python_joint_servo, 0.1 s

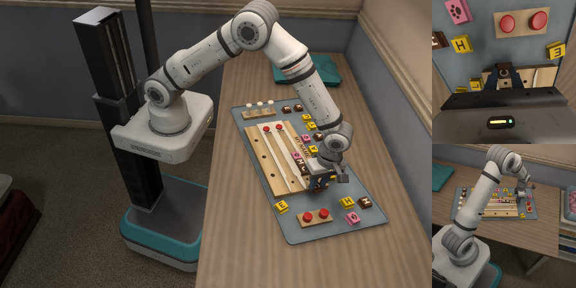R joints 6 43 96 -1 41 50, 629 -61 61, 0 -1 -100, -83 -56 0, 27. Torso joints 479. Base. Camera 512 -708 826, -25 66 -71, 93 36 1
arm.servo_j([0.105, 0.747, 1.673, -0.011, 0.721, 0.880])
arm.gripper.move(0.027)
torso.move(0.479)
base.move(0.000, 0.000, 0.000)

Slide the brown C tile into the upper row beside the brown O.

arm.servo_j([0.086, 0.747, 1.708, -0.011, 0.686, 0.899])
arm.gripper.move(0.019)
